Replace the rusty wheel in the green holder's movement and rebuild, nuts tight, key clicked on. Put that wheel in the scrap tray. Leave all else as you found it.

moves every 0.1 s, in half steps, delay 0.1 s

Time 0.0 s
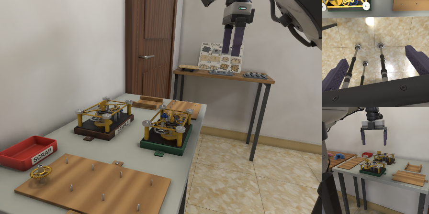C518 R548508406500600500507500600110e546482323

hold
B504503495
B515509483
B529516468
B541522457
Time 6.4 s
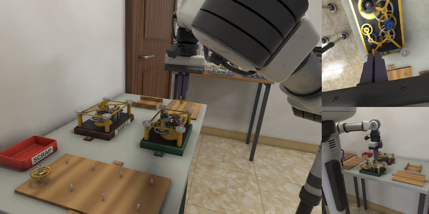C518 R517543404500600499404501529002e519493312

R541524603e443520609
R540530601e455514608
R538536595500500500500e469502608
R535544587
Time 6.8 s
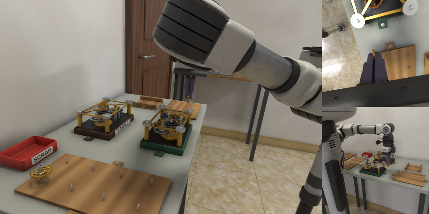C518 R525549426500600500404500528002e507495335

R530550576
R519546550
R510536525
R501520509
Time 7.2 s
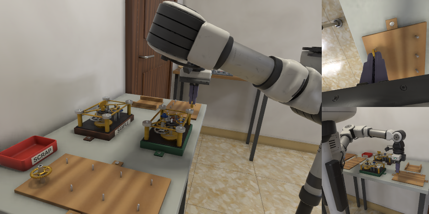C518 R531559440500600499404500528002e503496354

hold
R500500500
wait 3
R502504499
R501510497
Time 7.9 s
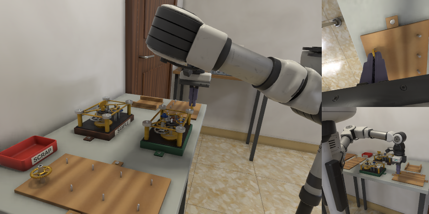C518 R531561441500600500404500528002e503497355

R501512497
R500510500
R500510500
R500510500
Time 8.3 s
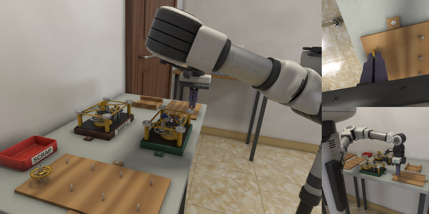C518 R531563440500600500404500528002e503498355

R502510499
R500508500
R500508500
R500510500
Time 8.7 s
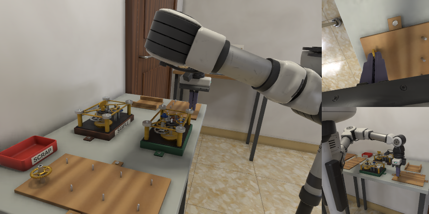C518 R531565440500600500404500528002e502499355

hold
hold
R500502500500500500516
hold
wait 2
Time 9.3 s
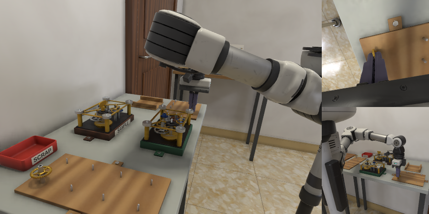C518 R531566440500600500404500528002e502499355

hold
hold
hold
R500494500
R500486500
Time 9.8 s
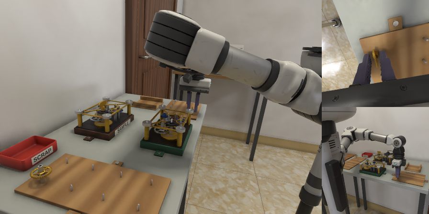C518 R531566440500600500404500528018e502499355

R500476500
R499468498500500500503
R493462486
R488458467
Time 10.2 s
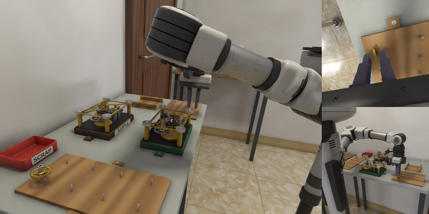C518 R531561440500600500404500528018e503497355

R478458442
R468460420
R462468405
R460474402
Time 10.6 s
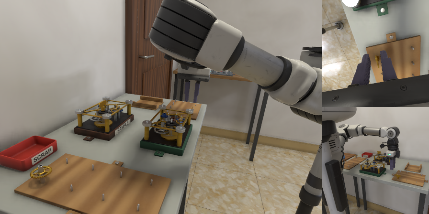C518 R527552429500600500404500528021e506495341

R460478402
R460482402
R460488399
R460490399
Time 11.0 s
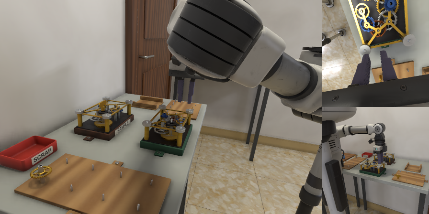C518 R518547407500600501404500528021e514498317

R461496403
R465502413
R472510434
R484514458e527510469
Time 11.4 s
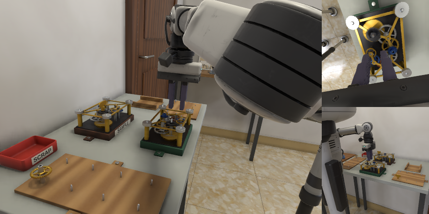C518 R510546387500600501404500528021e525504299

R492512481e515496487
hold
hold
hold
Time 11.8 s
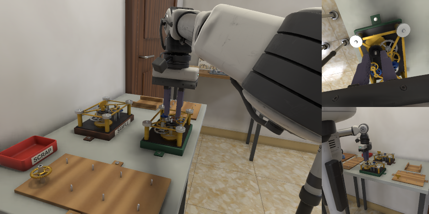C518 R508549381500600500404500528021e529505295

hold
R500512500
R500524500
R500528500
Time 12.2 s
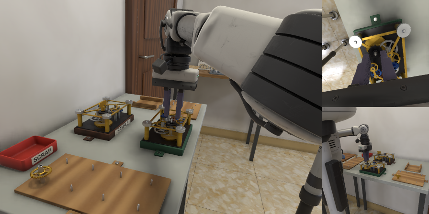C518 R508550381500600500404500528021e529505295

R500524500
R500514500
hold
hold
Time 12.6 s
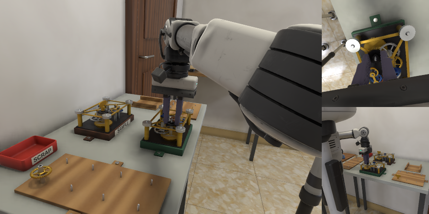C518 R508554381500600500404500528021e529508294

R500500500500500500488
hold
hold
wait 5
R500492500
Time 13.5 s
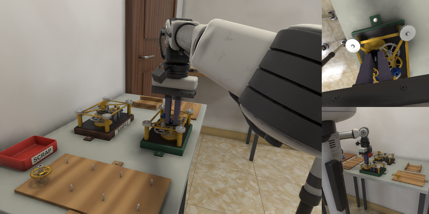C518 R508554381500600500404500528011e529508294

R500484500
R500472500
R501466504
R510468525
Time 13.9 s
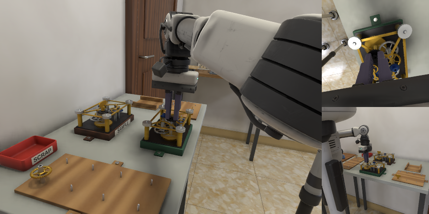C518 R508550381500600500404500528011e529506295

R519478553
R531490581
R537498598
R540506606
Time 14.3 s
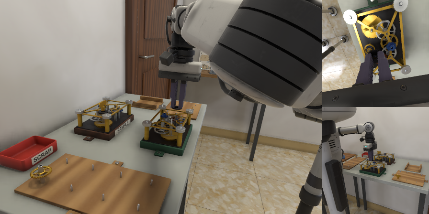C518 R512546394500600500404500528011e523500303

R540510606
R539514604
R539516604
R539520604e454516614
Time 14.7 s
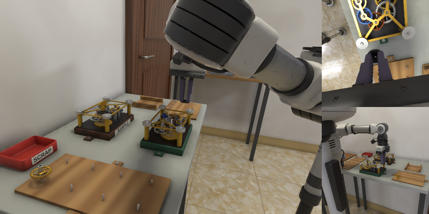C518 R521548417500600499404500528011e511494325

R541522603e459528617
R538528602e473518617
R538532600
R536540592
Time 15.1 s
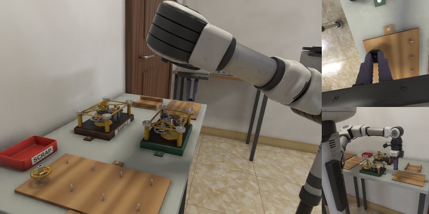C518 R530554439500600499404500528011e504496350

R531546581
R520546554
R509538528
R501520509
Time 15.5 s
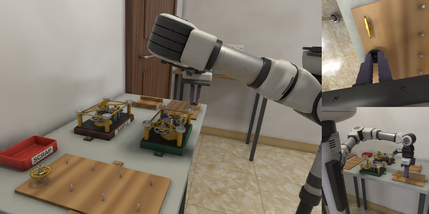C518 R535563454500600499404500528011e503499369

R501506502
hold
hold
hold
R500502500
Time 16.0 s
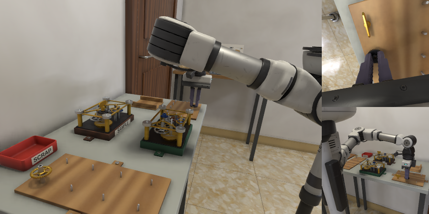C518 R536565454500600500404500528011e503501371

R500508500
R500510500
R500510500
R500510500
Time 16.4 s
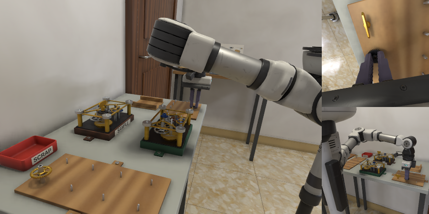C518 R536566454500600500404500528011e502501371

R500510500
R500510500
R500510500
R500508500
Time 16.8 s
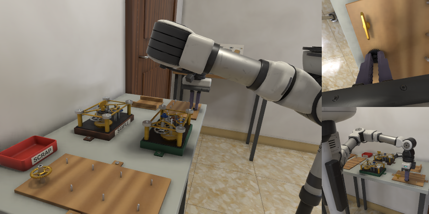C518 R536569454500600500404500528011e502502371

hold
hold
R500502500500500500509
hold
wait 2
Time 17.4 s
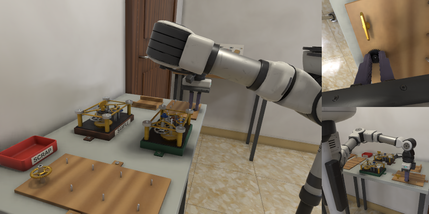C518 R536569454500600500404500528020e502502371

R500496500
R500484500
R498468497
R494456492
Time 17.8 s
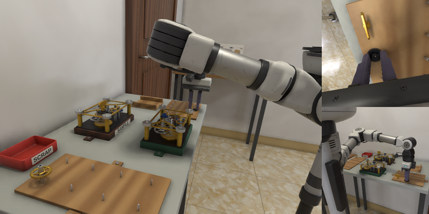C518 R536567454500600500404500528020e502502371

R486448476
R475442452
R463444431
R455456419
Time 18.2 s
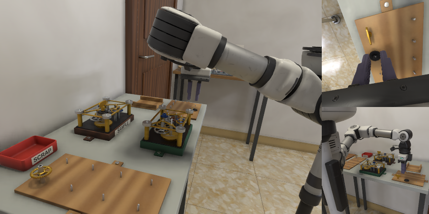C518 R531555447500600500404500528020e503497364

R451466413
R451474410
R450480408
R450486408
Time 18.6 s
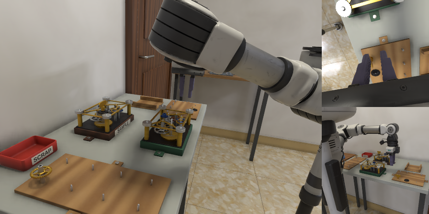C518 R521548428500600501404500528020e505496342

R450492408
R450496408e530526409
R451500410e532530415
R453508413
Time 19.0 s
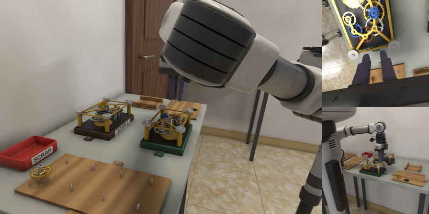C518 R510547408500600501404500528020e511500321

R462514429
R473518453
R486516476
R493508490
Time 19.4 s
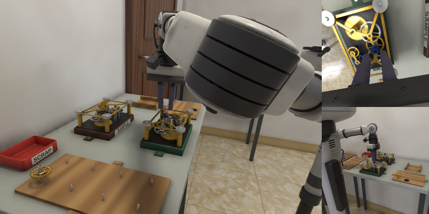C518 R503550395500600501404500528020e517505308

hold
R500500500
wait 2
R500508500
R501516502
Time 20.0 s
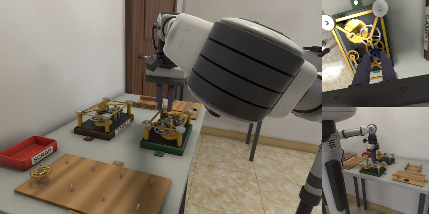C518 R503550394500600500404500528020e518506307

R501520502
R500516500
R500510500
hold
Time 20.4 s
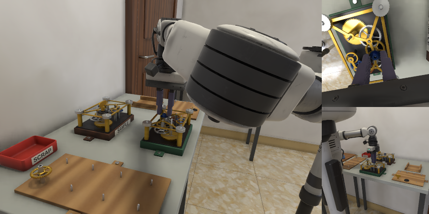C518 R503554394500600500404500528020e518508306

R500500500
R500500500500498500489
hold
R500500500500500500500
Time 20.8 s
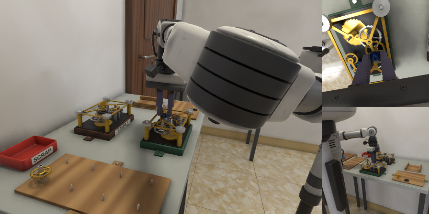C518 R503554394500600500404500528020e518508306

hold
hold
hold
R500494500500500500497
R500490500
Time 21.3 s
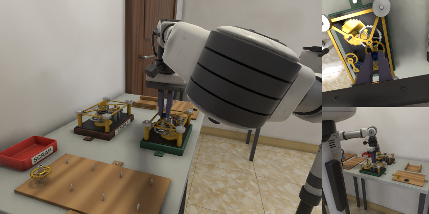C518 R503554394500600500404500528011e518508306

R500482500
R502478503
R508478516
R516482535
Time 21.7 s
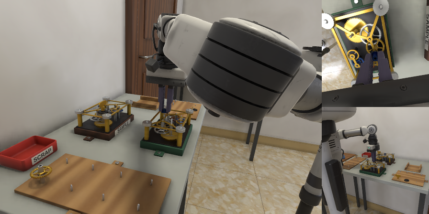C518 R503550395500600500404500528011e518506307

R529488560
R539496580
R546502590
R546504592
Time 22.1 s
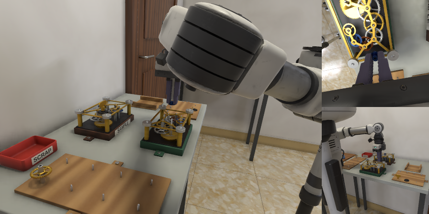C518 R510548409500600500404500528011e512502317

R546508592
R547510594
R547512594
R546512592
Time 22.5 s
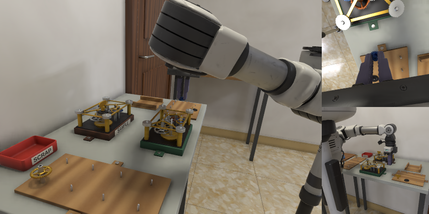C518 R520550429500600499404500528011e506497338

R546514592
R546516592
R545520591
R543520589
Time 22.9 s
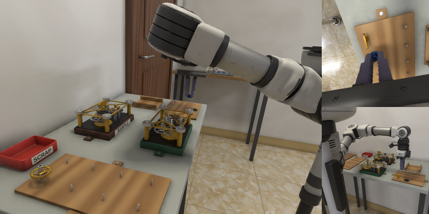C518 R530553449500600499404500528011e503496360

R541524586
R537526576
R526526552
R516522530
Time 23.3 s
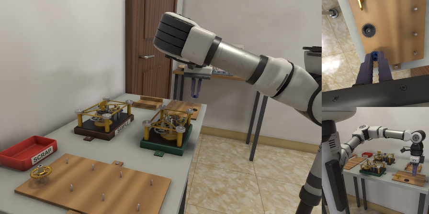C518 R538559466500600499404500528011e506497381

R506514513
hold
R500500500
hold
hold
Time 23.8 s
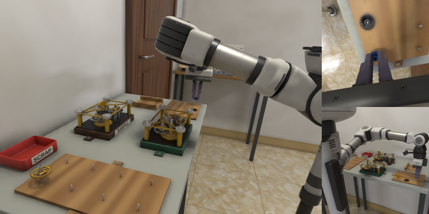C518 R540561469500600500404500528011e506499385

hold
R500512500
R502526499
R502530499
R500528500
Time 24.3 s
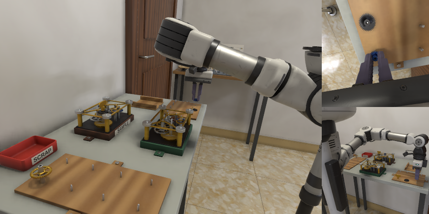C518 R540564469500600500404500528011e506500385

R500524500
R500518500
R500508500
hold
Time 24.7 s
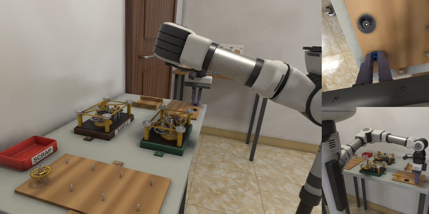C518 R540569469500600500404500528011e505502386

R500502500
hold
R500502500500500500509
hold
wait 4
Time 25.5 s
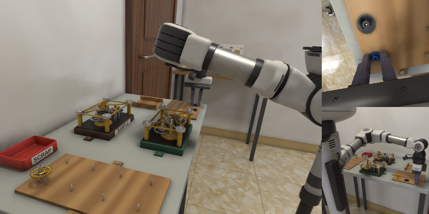C518 R540569469500600500404500528020e505503386

R500496500
R500484500
R499470498500502500512
R495460482501510502500
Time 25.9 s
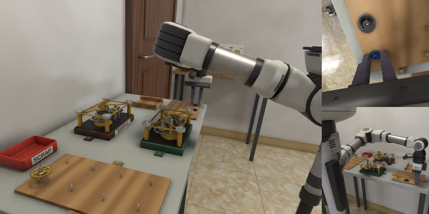C518 R540567469500600500404500528020e505502386

R490456461500518500500
R481458433500532500500
R474462411500544500500e484500409
R473468400498552501500
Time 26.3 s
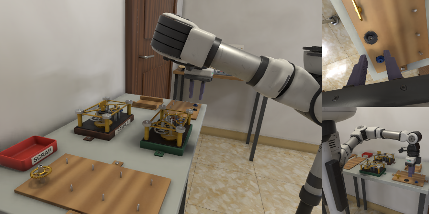C518 R537558458499600501411499545032e504498377

R473472395497558499500
R473476395497564499500
R471480394499570498500
R471482394499572498500
